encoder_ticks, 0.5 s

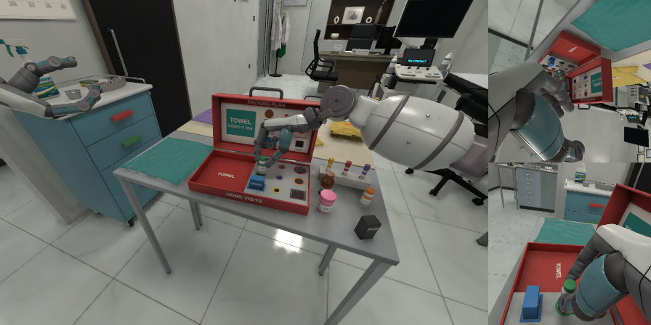R joints 108 55 -68 102 110 -54 -5, 746 -121 99, -21 40 -89, 66 73 18, 8, tips 21 37 153, 24 75 155, 9 55 79. L joints 101 73 -47 99 -36 59 -20, 779 318 337, 62 -73 27, 31 55 77, 52, tips 21 -22 153, 30 -94 155, 6 -94 154. Torso joints 276. Base. Head -6 36. Camera 266 -9 440, 80 -9 -59, -11 -99 0
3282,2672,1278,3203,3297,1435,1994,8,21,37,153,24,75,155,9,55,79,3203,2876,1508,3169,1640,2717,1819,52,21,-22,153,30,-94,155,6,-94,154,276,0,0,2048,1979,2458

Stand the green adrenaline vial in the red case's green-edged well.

3272,2668,1266,3196,3306,1447,1985,0,22,48,150,25,64,152,9,55,79,3201,2876,1508,3170,1640,2716,1818,52,22,-22,153,30,-94,155,6,-94,154,276,0,0,2048,1979,2458
